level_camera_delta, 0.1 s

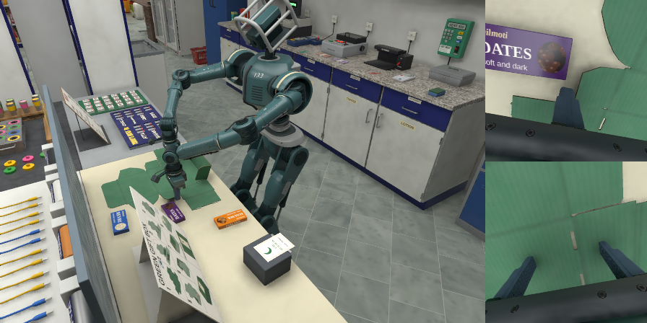R -355 892 1388, 0 100 0, -48 0 88, 100. L -285 880 1104, -2 100 1, -48 -1 88, 0. Base. Camera 906, -1 54 84, 100 1 0

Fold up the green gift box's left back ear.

R501519502501499499501 L495514505500500500500 B500500500
